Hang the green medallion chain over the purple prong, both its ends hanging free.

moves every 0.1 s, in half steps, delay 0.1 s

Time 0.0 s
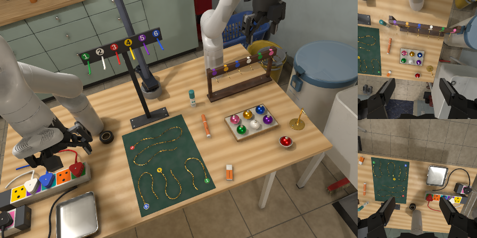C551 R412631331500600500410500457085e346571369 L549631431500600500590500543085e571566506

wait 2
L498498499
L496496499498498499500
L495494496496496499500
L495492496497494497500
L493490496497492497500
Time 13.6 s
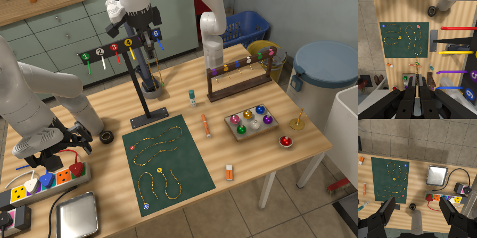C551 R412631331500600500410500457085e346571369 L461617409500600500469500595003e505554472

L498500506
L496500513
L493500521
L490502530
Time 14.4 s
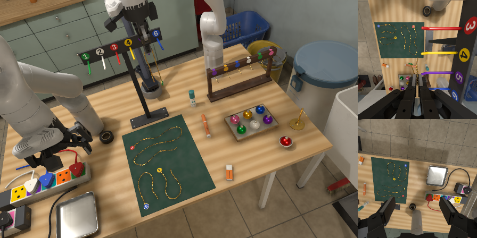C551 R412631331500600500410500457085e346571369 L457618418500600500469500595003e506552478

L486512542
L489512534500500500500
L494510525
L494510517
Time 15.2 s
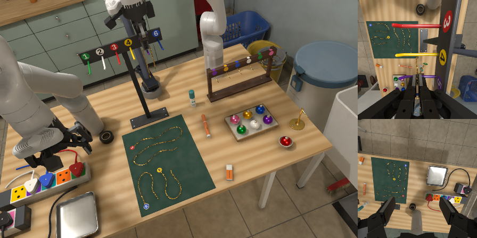C551 R412631331500600500410500457085e346571369 L454622430500600500468500595003e508551486

hold
hold
hold
hold
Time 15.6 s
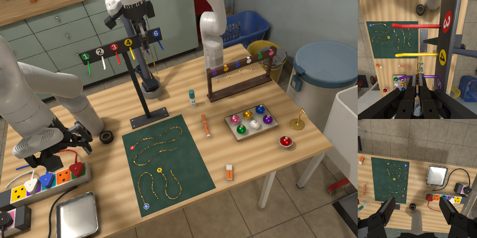C551 R412631331500600500410500457085e346571369 L454622430500600500469500595003e508551486

L500500500500500500517
hold
hold
hold
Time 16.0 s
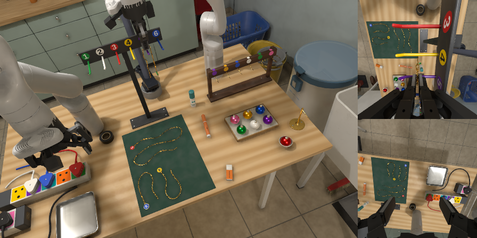C551 R412631331500600500410500457085e346571369 L454622430500600500468500595010e508551486

hold
hold
L500496500
L500490500
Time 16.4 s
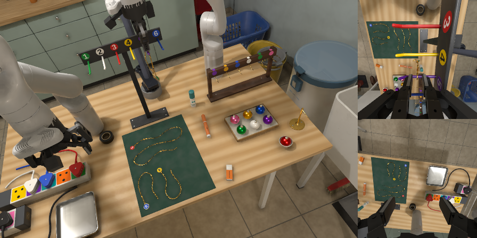C551 R412631331500600500410500457085e346571369 L454622430500600500468500595020e508551486

L501478498
L501462496500500500503
L504458487500500500509
L509464473
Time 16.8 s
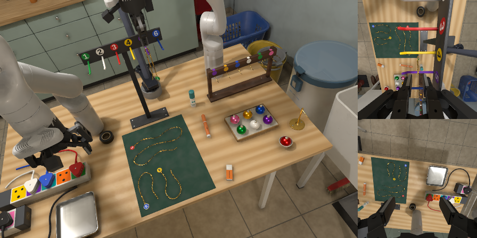C551 R412631331500600500410500457085e346571369 L454616429499600500469500595028e508551485

L514476456501500498510
L522486440
L524496432501498498509
L520498437
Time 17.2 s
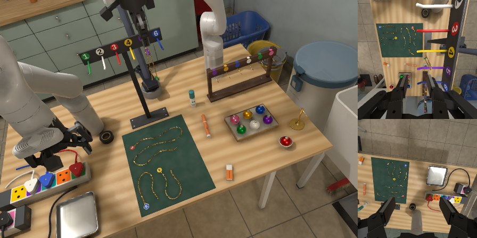C551 R412631331500600500410500457085e346571369 L458611419500600500469500595043e506552479

L515498454500500500500
L512500468
L506500483
L502500492
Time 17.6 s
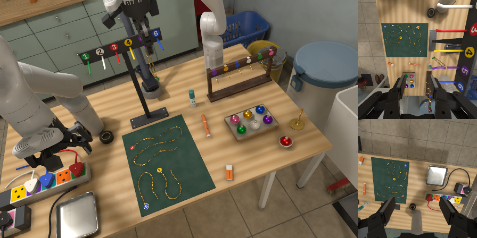C551 R412631331500600500410500457085e346571369 L460610410500600500468500595048e504554471

L501500498500500500503
L500500500500500500503
L500500500500500500503
hold
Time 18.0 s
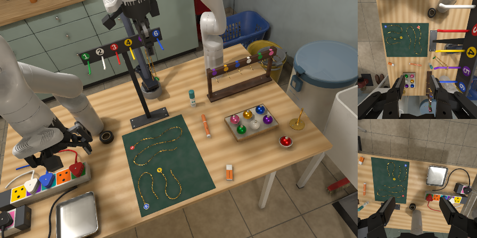C551 R412631331500600500410500457085e346571369 L461610409500600500468500595051e504555470

hold
hold
hold
hold
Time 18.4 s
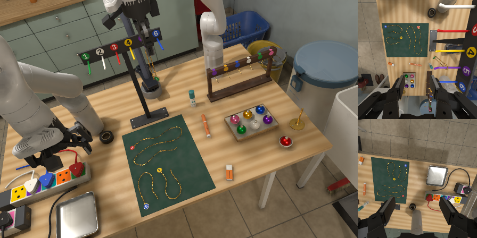C551 R412631331500600500410500457085e346571369 L461610409500600500468500595051e504555470

hold
hold
hold
hold
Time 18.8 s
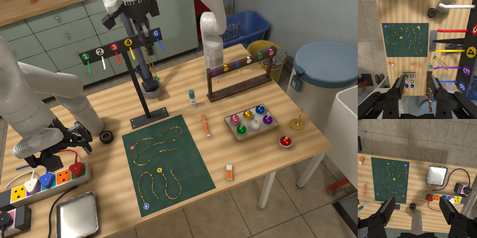C551 R412631331500600500410500457085e346571369 L461610409500600500468500595051e504555470

hold
hold
hold
hold
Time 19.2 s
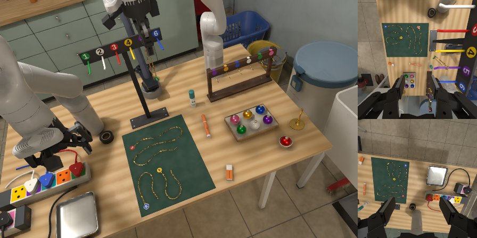C551 R412631331500600500410500457085e346571369 L461610409500600500468500595051e504555470

hold
hold
hold
hold
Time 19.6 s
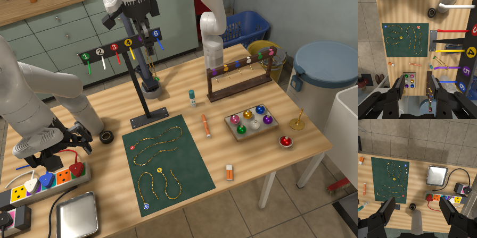C551 R412631331500600500410500457085e346571369 L461610409500600500468500595051e504555470

done
